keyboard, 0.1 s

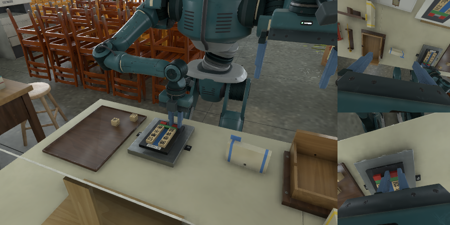R 17 489 682, -1 100 0, 91 1 -41, 21. L 240 191 424, 0 100 0, -91 0 42, 110. Base. Camera 538, -1 54 84, 100 2 0

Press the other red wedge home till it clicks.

R> z9
